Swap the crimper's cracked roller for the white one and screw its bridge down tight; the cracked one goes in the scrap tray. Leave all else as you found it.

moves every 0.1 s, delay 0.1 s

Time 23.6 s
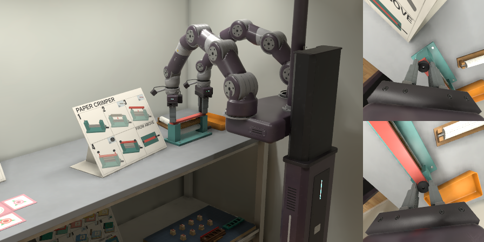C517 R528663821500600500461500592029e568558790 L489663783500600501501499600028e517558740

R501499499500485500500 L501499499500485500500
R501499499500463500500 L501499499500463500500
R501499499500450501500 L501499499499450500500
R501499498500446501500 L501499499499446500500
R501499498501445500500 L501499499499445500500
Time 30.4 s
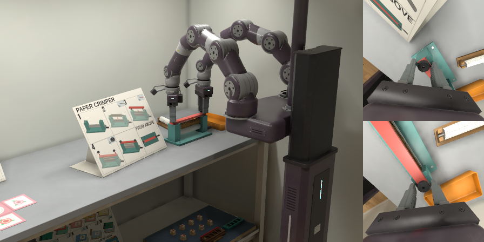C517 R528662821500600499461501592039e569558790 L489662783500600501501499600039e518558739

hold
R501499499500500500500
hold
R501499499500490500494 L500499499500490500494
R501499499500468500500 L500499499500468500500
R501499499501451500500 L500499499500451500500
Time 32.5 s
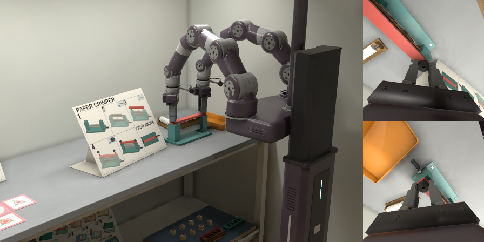C517 R527662821499600499537499407029e569558790 L489662783500600501498501400029e518558739

R504500501502445500500 L500500499500445500500
R503500501501445500500 L500500499499444500500
R503500501501445500500 L500500499499445500500
R503500501502444500500 L500500499499445500500
R503500501502444500500 L500500499499444500500
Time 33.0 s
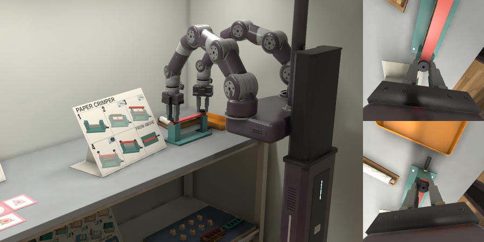C517 R528662821500600498599500484029e569559790 L489662783500600501585501447029e518558739

R502500501501444500500 L500500499499444499500
R502500501500455500500 L501500499500455500500
R502500501500477501500 L501500499500477500500
L501500499500494500500
R501500500501500500500
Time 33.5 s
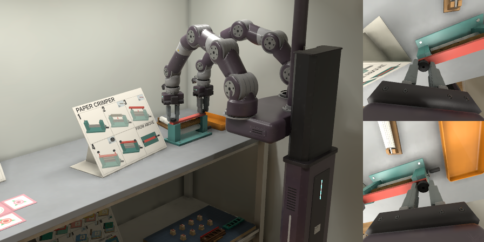C517 R528662821499600499578501563029e569558790 L489662783501600501596499527029e518558739

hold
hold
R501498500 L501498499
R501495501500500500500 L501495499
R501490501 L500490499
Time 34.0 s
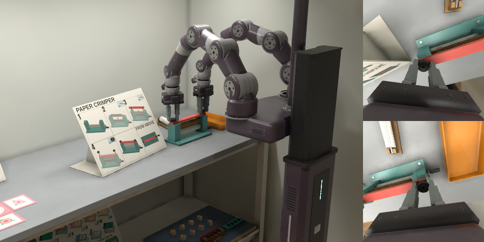C517 R528662821500600499578501562029e569558789 L489662783500600501596499527029e518558739

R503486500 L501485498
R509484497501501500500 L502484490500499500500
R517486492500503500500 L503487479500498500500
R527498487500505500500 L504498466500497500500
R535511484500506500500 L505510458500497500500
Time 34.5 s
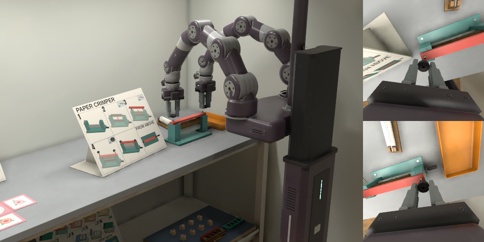C517 R533656819499600500580501560030e574551787 L489656777500600501596499528030e519551733

R538523484500506499500 L505521456499496500500
R535530485500507499500 L505529459499496500500
R530536487500507499500 L504535464499496500500
R526540489500506500500 L504539468500496500500
R521540491500506500500 L504540474500497501500
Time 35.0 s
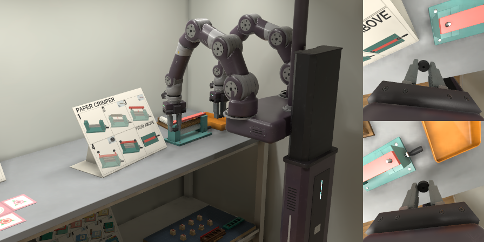C517 R549669811500600500586500551029e576553787 L491668757501600501594499535029e515552729

R516538493500505500500 L503539480500497501500e484525506
R509529496501503500500 L502531489e487522508
R504520498501502501500 L501522494500498500500e490518506
R502511499 L501513498
R501506500 L501507499
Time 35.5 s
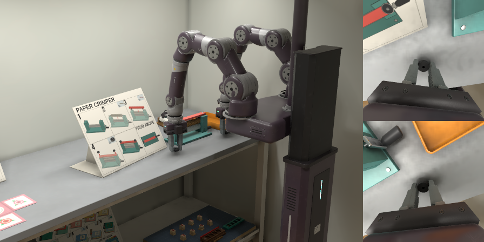C517 R556687808500600500590500544029e573565792 L492687748501600500592499539029e508564731

R501503500500500500500 L501504500
R501502499 L501502500
hold
hold
R500499500 L500499500
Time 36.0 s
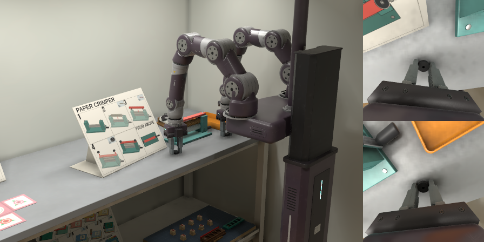C517 R556689808500600500590500544029e572566793 L492689748500600501592499540029e507566732

hold
hold
hold
R501499499500500500513 L501499499500500500513
hold
hold
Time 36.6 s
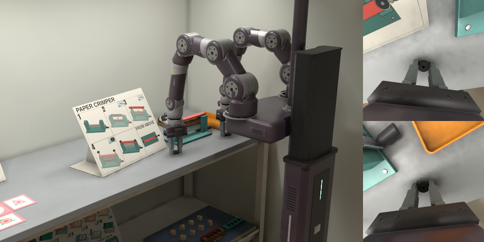C517 R556689808500600500590500544042e572566793 L492689748501600500592499540042e507566732

hold
hold
R501497499 L501497500
R501494499 L501492500
R501488499 L501482501501502500500
R500482500500500500505 L502473503502505500505
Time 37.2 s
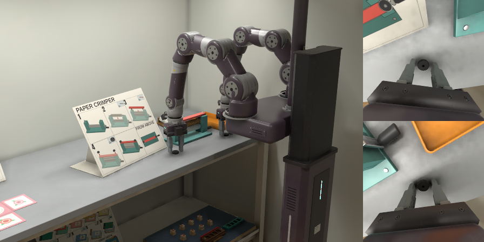C517 R556687808500600500590500544042e573564792 L492686748501600501592499539042e509563731

R500474500 L504465508503509499500
R501467499 L506460514505514497500
R501463499 L506460519506516497500
R500460500 L507464522507516497500
R500465500 L508468524508517497500
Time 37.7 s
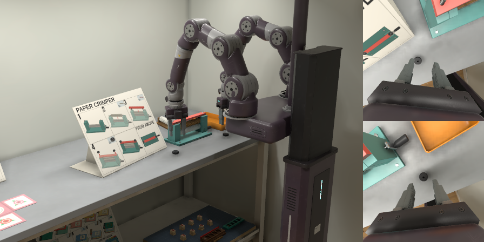C517 R556669808499600500590500544047e580550786 L494666756505599510599494515047e516549725

R500475500 L508472526509517497500
R500486500499516500500 L508476528510516497500
R500495500499538500500 L508479529510516497500
R500499500500549500500 L509482529510516497500
R500499499500552500500 L509484529511516497500
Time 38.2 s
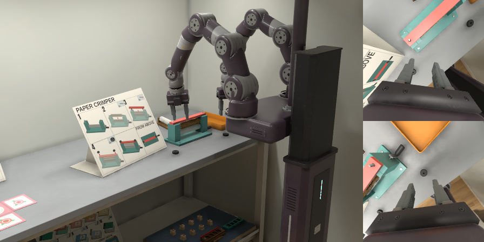C517 R556662808499600499600501509047e583546784 L499654770514597522598489486047e520545724

R501499499499554500500 L509487530511516497500
R501499499499554500500 L510490530511516497500
R501500500499553499500 L510493530511515497500
R501500499499553499500 L510496531512515498500
R500499499500553500500 L510500530512515498500
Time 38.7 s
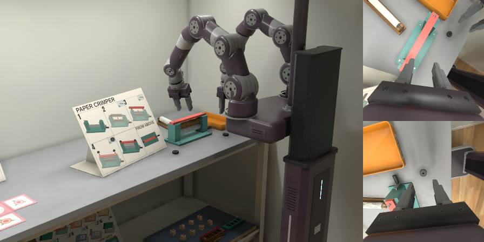C517 R556662808500600499553499415047e582546784 L504649788528589535588491453047e519549728

R500499499500553500500 L510503530512514497500
R501499499500553500500 L510508529513514497500
R501499500499553500500 L509512527513513497500
R501499499499553500500 L507513520511511497500
R501500499500553500500 L505511513508508497500
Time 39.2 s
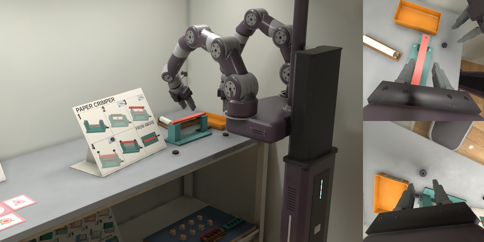C517 R556662808500600499466499406047e583546784 L509653801541580543574498433047e516558735

R500499499500553500500 L503507507505504498500
R500499499499553500500 L502503502
R501499499499553500500
R501499499500553500500
R500499499500553500500
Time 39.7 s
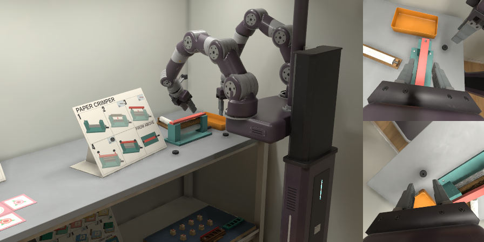C517 R556662808500600500401500487047e582546784 L510655804546577545570500429047e514564737

R500499499500553500500
R501499499500553500500
R501499499500553501500
R500499500500537501500
R501500499500516500500
